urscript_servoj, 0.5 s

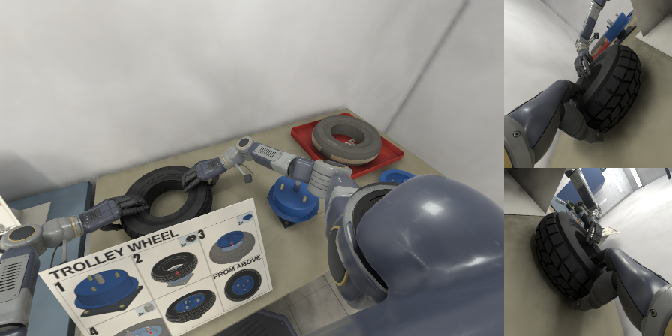R joints 38 58 -83 49 131 -62 -109, 583 -107 854, 24 45 -86, 0 88 47, 89, tips 15 -3 124, 21 103 125, 4 99 126, -12 100 121, -28 96 107. L joints 34 46 -49 48 101 -76 -105, 582 129 855, 24 -46 -85, 0 88 -48, 90, tips 15 4 124, 21 -102 125, 4 -99 125, -12 -100 122, -28 -100 105. Torso joints 596. Base. Camera 101 -42 1456, 57 -35 -74, -53 -85 0
servoj([0.6705, 1.0080, -1.4403, 0.8517, 2.2949, -1.0809, -1.9058]) # right
rq_move(18) # right
set_thumb([0.015, -0.003, 0.124]) # right
set_index([0.021, 0.103, 0.125]) # right
set_middle([0.004, 0.099, 0.126]) # right
set_ring([-0.012, 0.100, 0.121]) # right
set_little([-0.028, 0.096, 0.107]) # right
servoj([0.5943, 0.8057, -0.8570, 0.8356, 1.7633, -1.3228, -1.8274]) # left
rq_move(17) # left
set_thumb([0.015, 0.004, 0.124]) # left
set_index([0.021, -0.102, 0.125]) # left
set_middle([0.004, -0.099, 0.125]) # left
set_ring([-0.012, -0.100, 0.122]) # left
set_little([-0.028, -0.100, 0.105]) # left
set_torso([0.596])
set_base([0.000, 0.000, 0.0000])

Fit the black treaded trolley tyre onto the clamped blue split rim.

servoj([0.6700, 1.0079, -1.4394, 0.8477, 2.2946, -1.0826, -1.9073]) # right
rq_move(72) # right
set_thumb([0.020, 0.063, 0.109]) # right
set_index([0.020, 0.064, 0.127]) # right
set_middle([0.004, 0.079, 0.124]) # right
set_ring([-0.012, 0.090, 0.122]) # right
set_little([-0.027, 0.095, 0.106]) # right
servoj([0.5934, 0.8065, -0.8568, 0.8328, 1.7621, -1.3229, -1.8285]) # left
rq_move(68) # left
set_thumb([0.020, -0.063, 0.109]) # left
set_index([0.020, -0.067, 0.128]) # left
set_middle([0.004, -0.079, 0.124]) # left
set_ring([-0.013, -0.089, 0.122]) # left
set_little([-0.028, -0.098, 0.106]) # left
set_base([0.000, 0.000, -0.0001])
